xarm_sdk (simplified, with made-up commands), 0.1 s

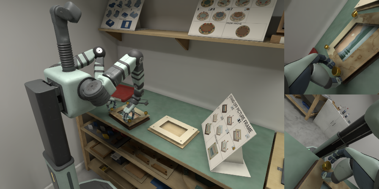R 349 -127 933, 0 0 -100, -99 14 0, 36, tips 13 15 104, 20 64 105, 6 63 105, -8 34 55. L 365 87 933, 1 1 -100, -100 -3 -1, 37, tips 13 -15 104, 20 -64 105, 6 -64 106, -9 -33 55. Base. Camera -343 -886 1617, 66 61 -43, 68 -74 -1
right.set_servo_cartesian([349.0, -126.7, 932.6, -179.9, 0.2, -98.0])
right.set_gripper_position(383)
right.move_thumb(12.7, 14.5, 104.1)
right.move_index(19.7, 63.8, 105.2)
right.move_middle(5.5, 63.2, 105.0)
right.move_ring(-8.5, 33.8, 55.3)
left.set_servo_cartesian([364.8, 87.3, 933.3, -179.7, 0.6, -88.4])
left.set_gripper_position(385)
left.move_thumb(12.6, -14.8, 104.2)
left.move_index(20.2, -63.9, 104.9)
left.move_middle(5.6, -63.9, 105.5)
left.move_ring(-8.7, -33.4, 55.2)
base.move(0.0, 0.0, 0.0)

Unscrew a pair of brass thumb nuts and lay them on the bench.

right.set_servo_cartesian([349.0, -127.3, 932.0, -180.0, 0.1, -110.9])
right.set_gripper_position(384)
right.move_thumb(12.1, 15.2, 104.1)
right.move_index(19.6, 63.7, 105.3)
right.move_middle(5.5, 62.9, 105.0)
right.move_ring(-8.6, 33.8, 54.8)
left.set_servo_cartesian([365.6, 88.2, 932.7, -180.0, 0.5, -100.8])
left.move_thumb(12.8, -14.5, 104.2)
left.move_middle(5.6, -64.0, 105.5)
left.move_ring(-8.8, -33.8, 54.7)
base.move(0.0, -0.1, 0.0)
